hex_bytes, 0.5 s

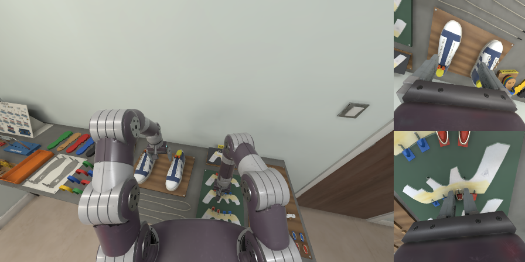R 147 861 332, 1 100 0, -97 1 26, 23. L -203 631 434, 0 100 0, -100 0 2, 94. Base. Camera 881, 0 69 72, 100 0 0

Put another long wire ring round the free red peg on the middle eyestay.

8C763C6958018017E6C27800800800800800800000800800800
